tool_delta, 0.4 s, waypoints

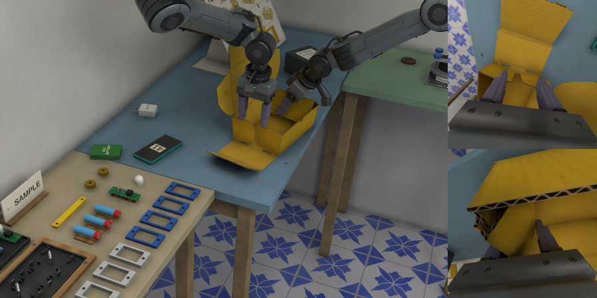R 223 877 1597, -42 87 27, -55 0 -84, 50. L 112 805 1399, -2 100 2, -88 -3 48, 56. Base. Camera 913, 2 54 84, 100 -4 0

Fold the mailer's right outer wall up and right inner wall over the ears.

R500504502500500500489 L599518493480492437500 B500500500
